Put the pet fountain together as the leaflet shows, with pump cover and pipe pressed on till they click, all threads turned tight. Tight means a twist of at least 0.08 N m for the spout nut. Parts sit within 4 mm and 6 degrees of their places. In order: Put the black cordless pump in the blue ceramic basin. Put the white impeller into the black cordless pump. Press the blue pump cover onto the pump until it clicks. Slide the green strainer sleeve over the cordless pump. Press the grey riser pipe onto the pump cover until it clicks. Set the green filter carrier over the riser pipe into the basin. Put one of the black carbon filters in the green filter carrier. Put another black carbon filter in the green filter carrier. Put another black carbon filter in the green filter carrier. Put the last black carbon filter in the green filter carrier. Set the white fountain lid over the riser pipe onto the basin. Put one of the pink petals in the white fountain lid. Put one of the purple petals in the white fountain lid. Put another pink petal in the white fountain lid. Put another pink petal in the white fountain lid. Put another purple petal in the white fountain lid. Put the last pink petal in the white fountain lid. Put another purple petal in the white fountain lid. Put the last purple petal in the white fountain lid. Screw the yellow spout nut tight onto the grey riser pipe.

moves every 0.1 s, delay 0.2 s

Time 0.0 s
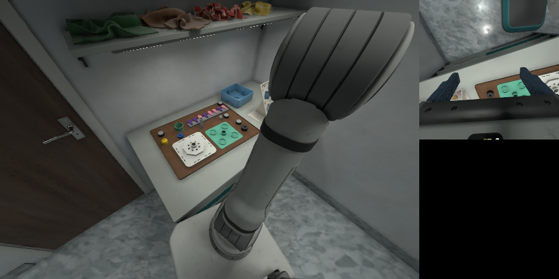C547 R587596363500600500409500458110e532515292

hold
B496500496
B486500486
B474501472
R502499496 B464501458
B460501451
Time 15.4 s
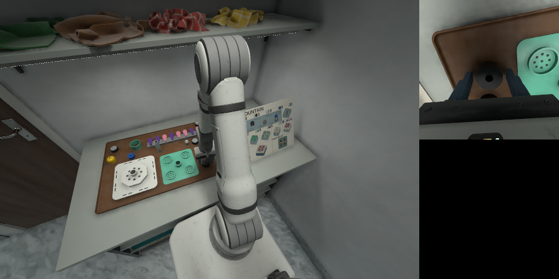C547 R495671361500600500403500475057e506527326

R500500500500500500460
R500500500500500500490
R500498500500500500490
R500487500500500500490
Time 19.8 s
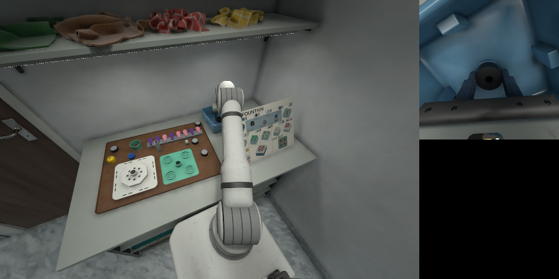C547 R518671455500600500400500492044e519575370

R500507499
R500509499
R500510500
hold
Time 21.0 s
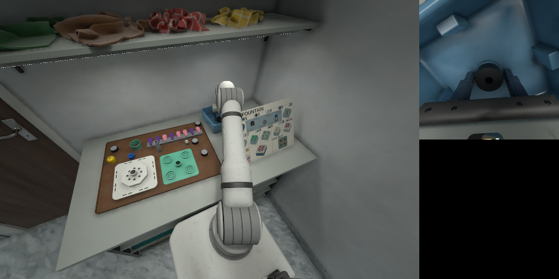C547 R518672455500600500400500492059e519575369

R500497500
R500487500
R500475500500501500500
R497461496500502500500
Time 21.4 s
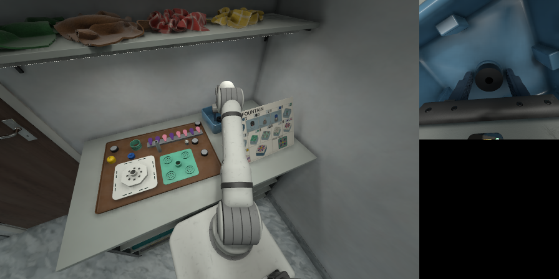C547 R518670454500600500400500492060e519575369

R491454491500503500476
R480458480500507500500
R470468470500512500500
R462480460499516500500
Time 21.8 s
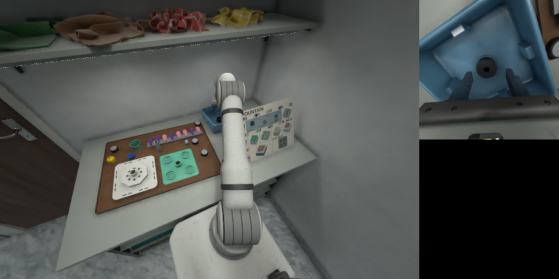C547 R514654451500600500400500497060e517563363

R457489455499518500500
R454497453499519500500
R453501453500519501500
R453504452500519501500
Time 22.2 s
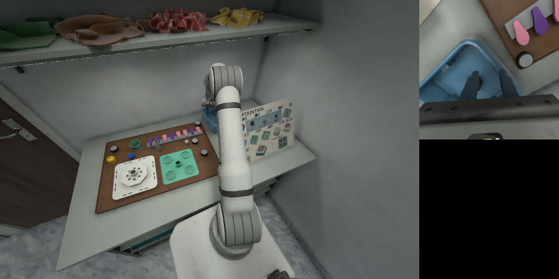C547 R497648433500600500402500522036e509547351

R454506452500519501500
R454509453499519500500
R455512455499519500500
R460515459499517500500
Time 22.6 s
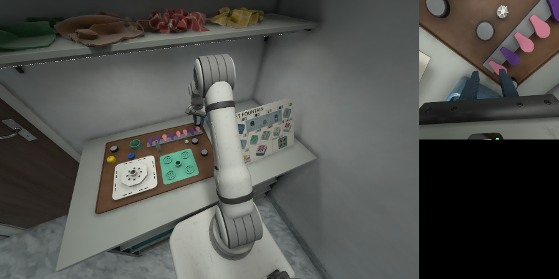C547 R479651414500600501412500547036e501539341

R467518465500514501500
R479521478500509501500
R489522489
R496516497
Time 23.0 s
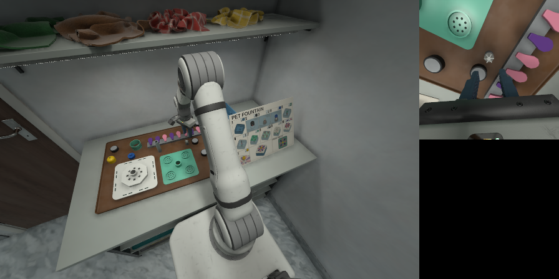C547 R465658400500600501423500564036e494537336

R499509499
hold
R500501500500501500500
hold
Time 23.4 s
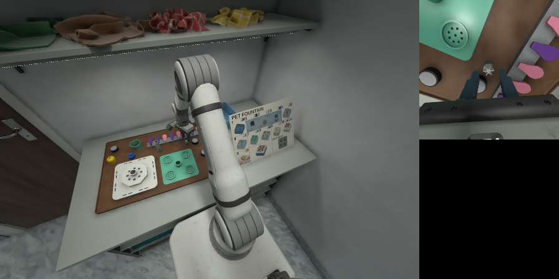C547 R464663399500600500423500564036e492539338

R500500500500500500500
hold
R501506500
R500512499500501500500
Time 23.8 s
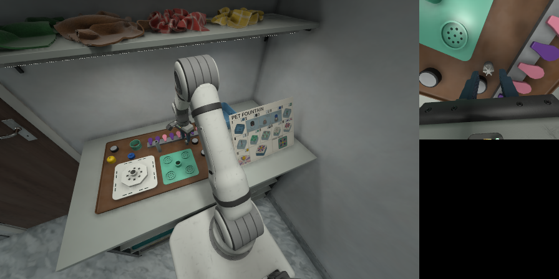C547 R464663399500600500423500564036e492539338

R500515499
R500513500500500500482
R501508500
hold
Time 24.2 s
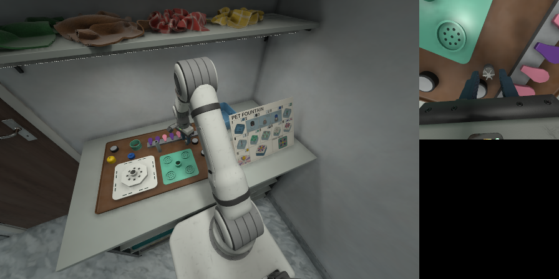C547 R464667399500600500424500565036e491541340

hold
hold
hold
R500498500
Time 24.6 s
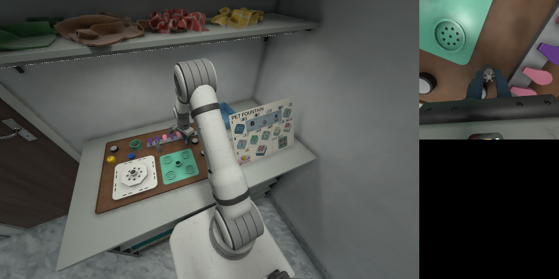C547 R464669399500600500424500565021e491542341

R500487500
R501475501
R505462505
R512456512
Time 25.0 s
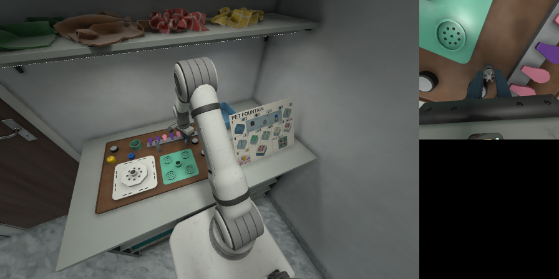C547 R464666399500600500424500565021e491541340

R524459525
R536468536
R544479545
R547486548
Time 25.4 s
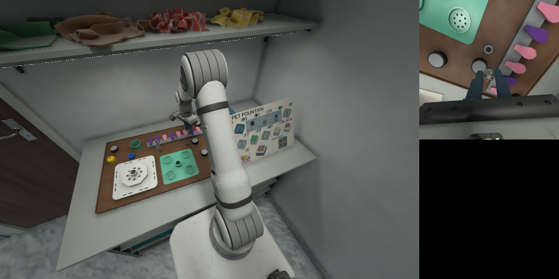C547 R473648408500600500424500565021e499536337

R548491549
R548493549
R548496549
R547499549
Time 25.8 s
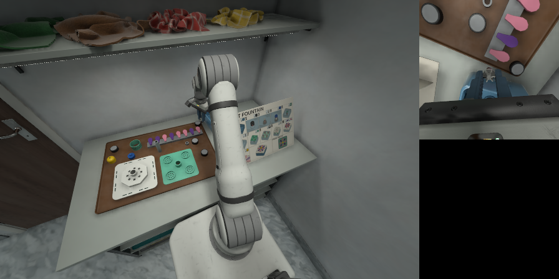C547 R490644425500600500424500565021e506540344

R547504548
R545509546
R537518537
R526526527
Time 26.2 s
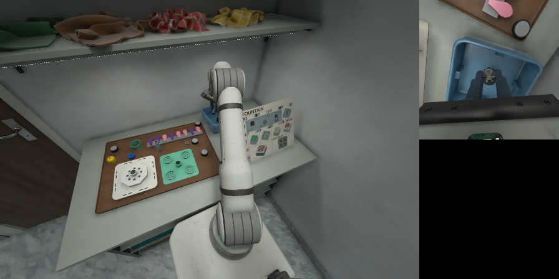C547 R509644445500600499424500565021e514553356

R514529515
R505527506
R501518501
R500510500
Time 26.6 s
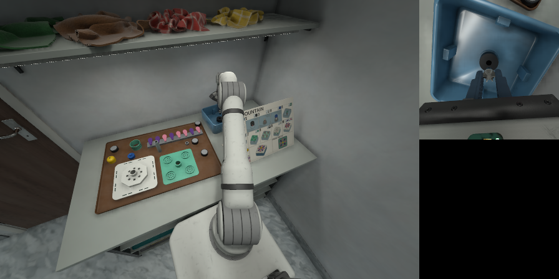C547 R519656455500600500424500565021e520569366

hold
hold
hold
hold
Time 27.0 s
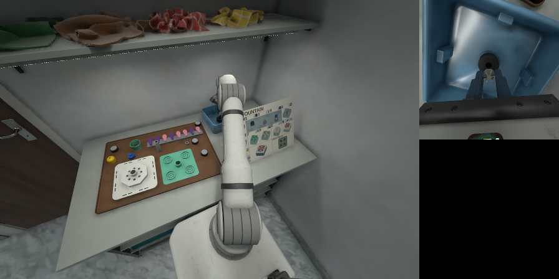C547 R519658455500600500424500565021e520570367

hold
R499504498
R498508497
R498511498
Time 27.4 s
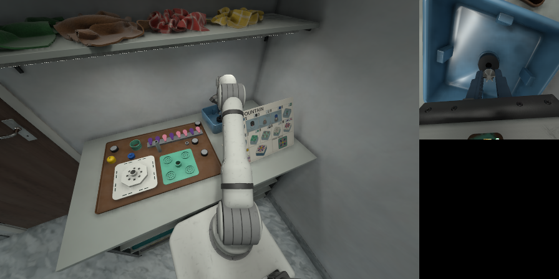C547 R519659455500600500424500565021e520570367

R499513499
R500516499
R500516500
R500510500
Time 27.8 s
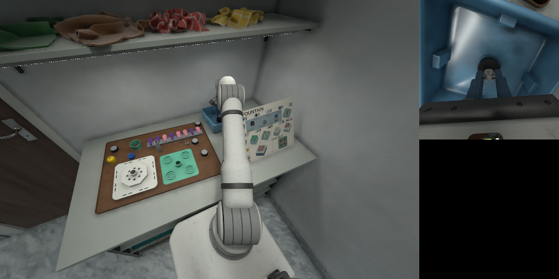C547 R518663455500600500424500565021e519571367

hold
hold
R500501500500500500515
hold
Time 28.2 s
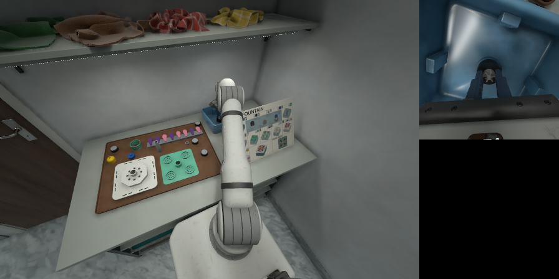C547 R518667455500600500424500565021e519573368

hold
hold
hold
hold
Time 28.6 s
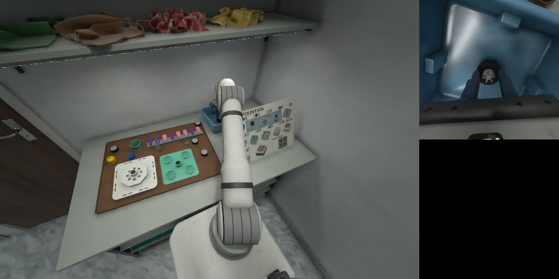C547 R518667455500600500424500565036e519573368

R500493500
R500481499
R496469497
R488462492500499500500
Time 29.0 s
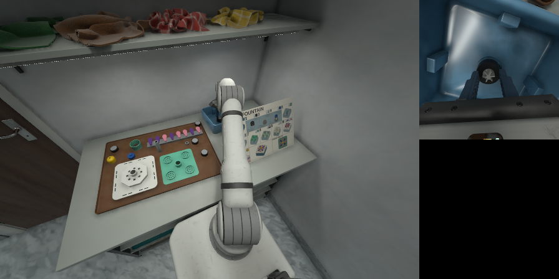C547 R518665455500600500424500565036e519573368

R474463485500498500493
R459470476500497500500
R449480469500496500500
R444487465500496500500
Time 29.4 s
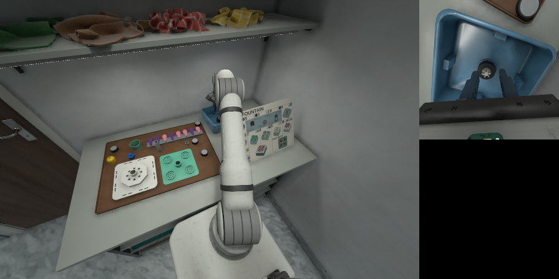C547 R511651450500600500423500563032e517564363

R442492464499496500500
R441495464499496500500
R441498465500495500500
R441499465500495500500
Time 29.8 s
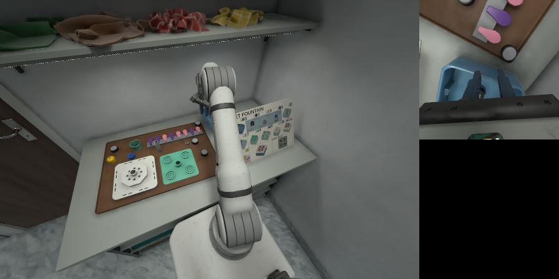C547 R488646436500600500419500559029e506551354

R441499464500496501500
R441500464499496501500
R442501464499496500500
R441502465500495500500
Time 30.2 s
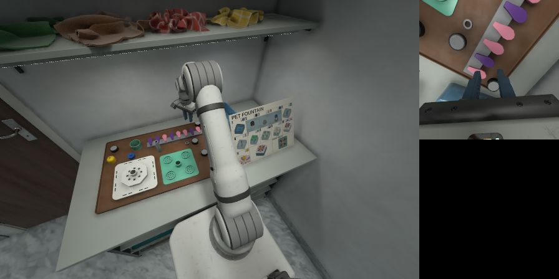C547 R464646422500600501416500554029e495545345

R441502464500495501500
R442503464500495501500
R442503464500496500500
R441504465499496500500
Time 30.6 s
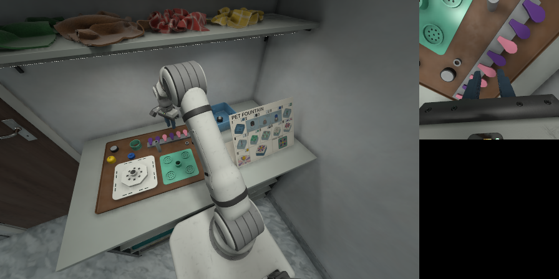C547 R440646407500600500412500548029e484543338

R441504465499496501500
R442506465500495501500
R441507464500495501500
R441509464500496500500
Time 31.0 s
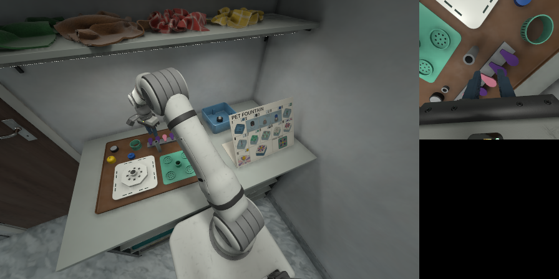C547 R416648392500600500410500543029e472545332

R445512467500496500500
R452517470500496500500
R464521478
R479524487500499501500
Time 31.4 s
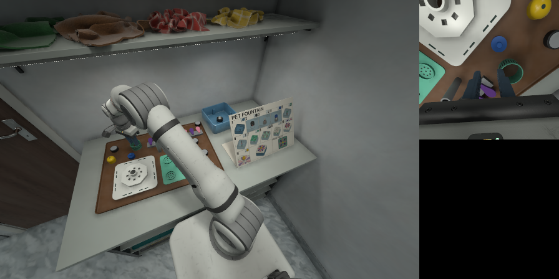C547 R393653378501600500407501537029e460551327

R492521495
R498513499
R500506500
hold
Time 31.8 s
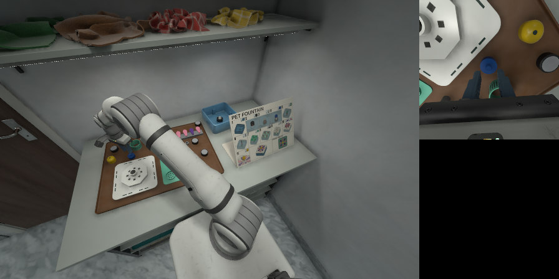C547 R385662373500600500406500535029e452559326

hold
hold
hold
R501506500
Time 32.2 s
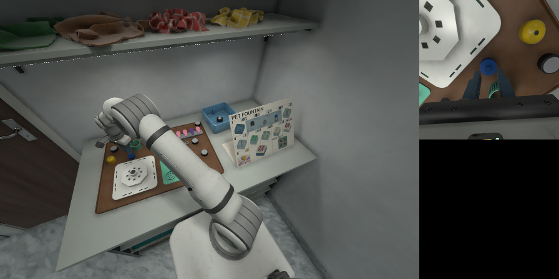C547 R385662373500600500406500535029e452559326

R502513500
R501517500
R500514500
R500511499
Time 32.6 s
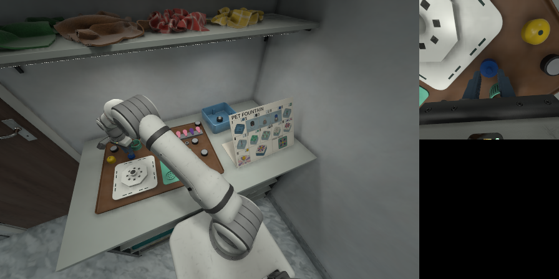C547 R385667373500600500406500535029e451561326

R500507499500500500471
R500504500
hold
hold
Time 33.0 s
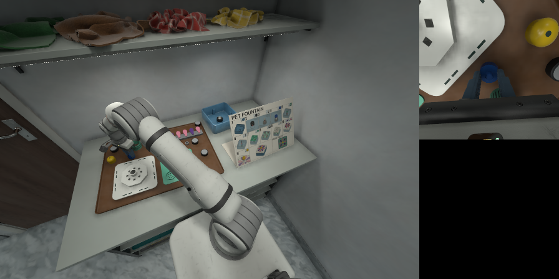C547 R385670373500600500406500535026e450563327

hold
hold
R500498500
R500487500
